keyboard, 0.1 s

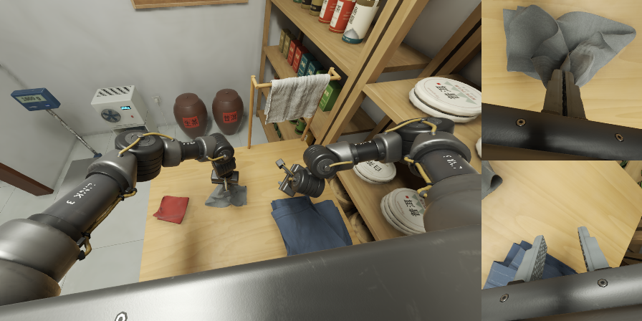R 181 640 368, -9 82 56, 53 -44 73, 42. L -65 735 378, -1 100 7, -100 -2 8, 2. Base. Head -9 54. Camera 1625, 0 81 58, 100 0 0

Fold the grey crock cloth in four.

L> a9 r4 w1 z3
